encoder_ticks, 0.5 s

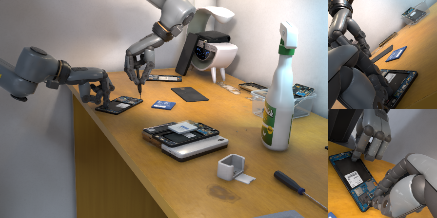R joints 59 28 -64 44 106 -87 -116, 574 -161 66, 0 0 -100, -70 71 0, 0, tips 20 39 122, 24 54 124, 6 55 124, -14 43 56. L joints 10 1 -66 65 -66 -45 97, 465 -154 16, 46 -13 -88, -85 23 -48, 0, tips 23 -44 81, 23 -39 120, 6 -44 75, -13 -40 67. Torso joints 722. Base. Camera -174 -1048 377, 65 68 -32, 73 -68 4
2722,2365,1322,2546,3251,1053,733,0,20,39,122,24,54,124,6,55,124,-14,43,56,2166,2060,1299,2791,1293,1530,3156,0,23,-44,81,23,-39,120,6,-44,75,-13,-40,67,722,0,0,2048

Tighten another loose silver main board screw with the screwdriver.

2725,2350,1324,2516,3248,1049,718,0,20,53,117,23,47,122,6,44,118,-14,43,56,2170,2058,1297,2775,1292,1533,3163,0,23,-44,80,23,-35,118,6,-44,76,-13,-40,67,722,0,0,2048
